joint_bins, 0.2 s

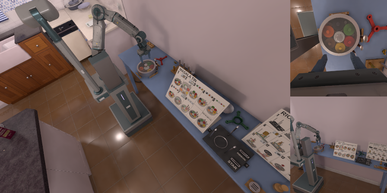R joints 61 31 -70 120 37 55 29, -126 -365 182, 0 0 -100, -1 -100 0, 69. Torso joints 534. Base. Camera -1002 56 993, 54 -19 -82, -55 -82 -18

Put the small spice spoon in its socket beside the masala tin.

done
